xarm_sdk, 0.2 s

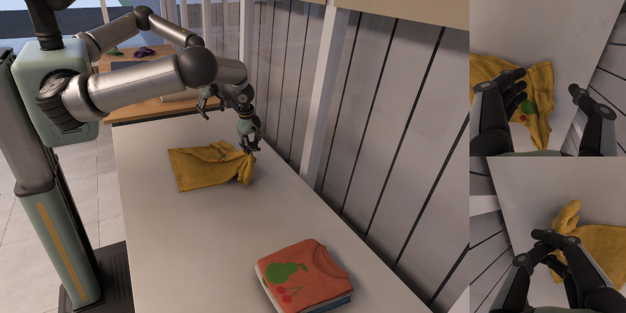R 643 -185 155, 19 0 -98, -98 -2 -19, 0, tips 0 8 141, 23 -15 138, 0 20 152, -23 -15 138. L 606 148 175, 19 0 -98, 98 4 19, 70, tips 0 45 145, 23 -43 146, 0 -43 147, -23 -43 147. Base. Camera 180 -1040 754, 34 76 -55, 91 -41 1
right.set_servo_cartesian([642.8, -185.2, 155.0, -168.8, -0.3, -89.0])
right.set_gripper_position(0)
right.move_thumb(0.0, 7.5, 140.6)
right.move_index(23.0, -15.0, 137.9)
right.move_middle(0.0, 19.5, 151.6)
right.move_ring(-23.0, -14.5, 137.9)
left.set_servo_cartesian([605.7, 147.7, 175.3, 169.2, 0.1, 92.0])
left.set_gripper_position(470)
left.move_thumb(0.0, 44.6, 145.2)
left.move_index(23.0, -43.0, 146.4)
left.move_middle(0.0, -42.8, 146.7)
left.move_ring(-23.0, -42.7, 146.9)
base.move(0.0, 0.0, 0.0)

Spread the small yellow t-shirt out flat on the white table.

right.set_servo_cartesian([645.2, -185.5, 139.0, -170.6, -0.3, -89.5])
right.move_thumb(0.0, 26.5, 124.7)
right.move_index(23.0, -14.7, 137.9)
right.move_middle(0.0, -16.2, 136.3)
right.move_ring(-23.0, -14.2, 137.7)
left.set_servo_cartesian([608.7, 142.9, 171.3, 171.3, -0.3, 91.5])
left.set_gripper_position(473)
left.move_thumb(0.0, 45.1, 145.2)
left.move_index(23.0, -43.1, 146.3)
left.move_middle(0.0, -43.2, 146.7)
left.move_ring(-23.0, -43.1, 146.1)
base.move(-0.1, -0.2, 0.0)
